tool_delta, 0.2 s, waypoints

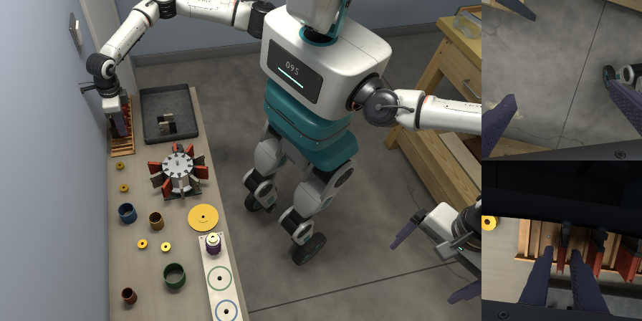R -367 893 788, 0 100 0, -23 0 97, 24. L 399 685 244, 0 100 0, -62 0 79, 128. Base. Camera 1812, 3 80 60, 100 -4 0

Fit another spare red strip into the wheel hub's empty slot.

R500500504500500500500 L500500500
